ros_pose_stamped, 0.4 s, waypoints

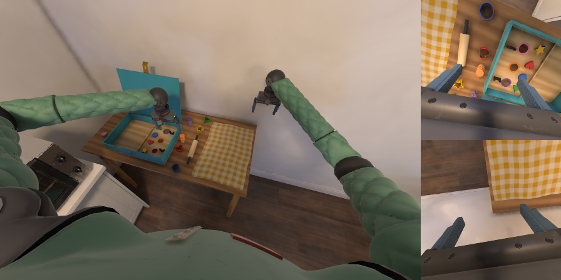R 871 -173 236, 0 0 -100, 0 100 0, 110. L 654 343 223, 0 0 -100, 0 100 0, 110. Base. Camera 140 10 872, 59 11 -80, 18 -98 0
right_pose: {position: {x: 0.8707, y: -0.1729, z: 0.2362}, orientation: {x: 0.000, y: -1.000, z: 0.000, w: 0.001}}
right_gripper: {position: 0.1100}
left_pose: {position: {x: 0.6544, y: 0.3435, z: 0.2232}, orientation: {x: 0.000, y: -1.000, z: 0.000, w: 0.002}}
left_gripper: {position: 0.1100}
base: {forward: 0.0000, left: 0.0000, turn_left: 0.000}

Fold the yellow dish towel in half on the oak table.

right_pose: {position: {x: 0.8698, y: -0.1712, z: 0.2374}, orientation: {x: 0.000, y: -1.000, z: 0.001, w: 0.001}}
left_pose: {position: {x: 0.6536, y: 0.3452, z: 0.2235}, orientation: {x: 0.000, y: -1.000, z: 0.000, w: 0.001}}
base: {forward: 0.0042, left: -0.0217, turn_left: 0.003}
